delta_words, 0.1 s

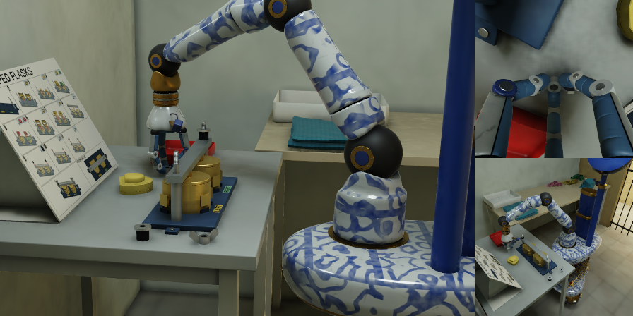R -159 401 1545, 1 100 0, -99 1 14, 14, tips 0 -15 146, 13 7 145, -14 8 146. Base. Camera 420, 0 24 97, 100 -2 0

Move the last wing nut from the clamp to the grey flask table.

R left 1 down 7 tipaway 0 close 14t500504498i493498497m508496496 B500500500
